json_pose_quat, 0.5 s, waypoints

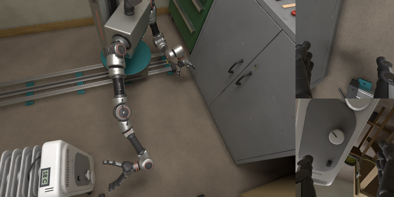R 294 -902 301, -80 -60 0, 52 -70 -49, 126, tips 0 -76 145, 23 74 146, 0 74 147, -23 74 147. L 535 72 194, 51 -1 -86, -64 -68 -37, 126, tips 0 76 145, 23 -74 147, 0 -74 147, -23 -74 147. Base. Camera 460 -867 1341, -11 44 -89, 93 35 6
{"right": {"position": [0.294, -0.902, 0.301], "rotation": [0.045, 0.593, 0.385, -0.706], "gripper": 0.126, "thumb": [0.000, -0.076, 0.145], "index": [0.023, 0.074, 0.146], "middle": [0.000, 0.074, 0.147], "ring": [-0.023, 0.074, 0.147]}, "left": {"position": [0.535, 0.072, 0.194], "rotation": [0.101, -0.884, 0.387, -0.242], "gripper": 0.126, "thumb": [0.000, 0.076, 0.145], "index": [0.023, -0.074, 0.147], "middle": [0.000, -0.074, 0.147], "ring": [-0.023, -0.074, 0.147]}, "base": [0.000, 0.000, 0.000]}

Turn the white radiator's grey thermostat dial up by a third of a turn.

{"done": true}
